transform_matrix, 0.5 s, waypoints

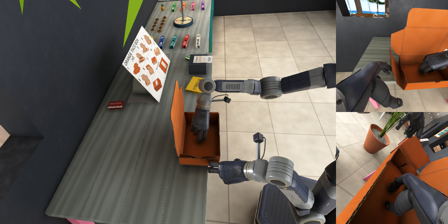R 597 68 18, 20 7 -98, -31 95 1, 27, tips 14 24 124, 23 63 123, 6 70 125, -10 40 66, -22 39 60. L 441 236 106, 31 -53 -79, -87 -50 0, 80, tips 15 0 124, 24 -97 124, 6 -94 125, -10 -40 66, -22 -39 60. Base. Camera 354 710 874, 37 -60 -70, -90 -42 -12
right matrix: -0.929 -0.308 0.203 0.597 -0.300 0.951 0.072 0.068 -0.216 0.006 -0.976 0.018; gripper: 0.027; thumb: 0.014 0.024 0.124; index: 0.023 0.063 0.123; middle: 0.006 0.070 0.125; ring: -0.010 0.040 0.066; little: -0.022 0.039 0.060
left matrix: 0.395 -0.866 0.306 0.441 -0.682 -0.500 -0.534 0.236 0.616 0.002 -0.788 0.106; gripper: 0.080; thumb: 0.015 0.000 0.124; index: 0.024 -0.097 0.124; middle: 0.006 -0.094 0.125; ring: -0.010 -0.040 0.066; little: -0.022 -0.039 0.060
base: 0.000 0.000 0.000

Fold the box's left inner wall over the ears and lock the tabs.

right matrix: -0.930 -0.309 0.202 0.597 -0.305 0.951 0.051 0.063 -0.208 -0.014 -0.978 0.004; gripper: 0.034; thumb: 0.016 0.023 0.125; index: 0.025 0.076 0.127; little: -0.021 0.039 0.059
left matrix: 0.247 -0.933 0.262 0.462 -0.814 -0.346 -0.467 0.203 0.526 -0.098 -0.845 0.112; gripper: 0.066; thumb: 0.016 -0.012 0.125; index: 0.024 -0.089 0.126; middle: 0.006 -0.088 0.125; ring: -0.010 -0.040 0.065; little: -0.021 -0.039 0.059
